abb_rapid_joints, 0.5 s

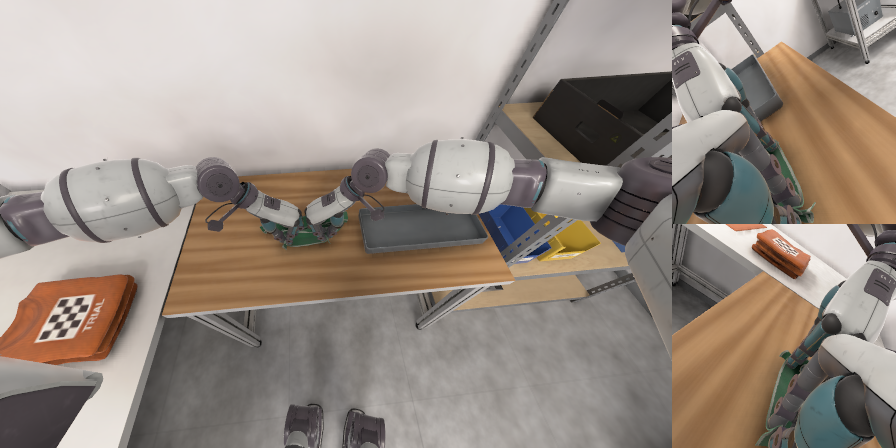R joints 97 32 -98 106 92 -46 -35, 552 88 845, 0 1 -100, -20 98 0, 0, tips 22 47 154, 30 65 155, 6 61 155. L joints 73 67 -73 120 88 -48 -35, 525 194 847, 0 -1 -100, -20 98 -1, 0, tips 22 -43 155, 31 -62 155, 5 -61 155. Torso joints 481. Camera 186 9 1433, 57 7 -82, 13 -99 0
T_ROB_R: MoveAbsJ [96.9,31.9,-97.9,106.4,92.3,-45.6,-34.5], vmax, fine, tool0;
T_ROB_R: g_MoveTo 0.0;
T_ROB_R: Set_thumb [21.6,46.8,153.6];
T_ROB_R: Set_index [30.2,65.2,155.2];
T_ROB_R: Set_middle [5.9,60.5,154.8];
T_ROB_L: MoveAbsJ [72.8,66.9,-72.5,120.1,87.9,-48.0,-35.2], vmax, fine, tool0;
T_ROB_L: g_MoveTo 0.0;
T_ROB_L: Set_thumb [21.6,-42.6,154.9];
T_ROB_L: Set_index [30.7,-61.8,154.6];
T_ROB_L: Set_middle [5.5,-61.2,154.7];
Set_torso [481.1];

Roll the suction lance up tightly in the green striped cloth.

T_ROB_R: MoveAbsJ [98.3,27.6,-94.7,96.5,102.8,-51.3,-41.5], vmax, fine, tool0;
T_ROB_R: g_MoveTo 0.5;
T_ROB_R: Set_thumb [22.6,64.4,147.8];
T_ROB_R: Set_index [29.2,53.3,150.8];
T_ROB_R: Set_middle [6.3,55.7,151.7];
T_ROB_L: MoveAbsJ [76.3,64.6,-70.1,112.3,97.7,-55.2,-41.5], vmax, fine, tool0;
T_ROB_L: g_MoveTo 0.5;
T_ROB_L: Set_thumb [23.3,-65.9,147.7];
T_ROB_L: Set_index [29.3,-50.5,150.2];
T_ROB_L: Set_middle [6.6,-55.1,151.3];
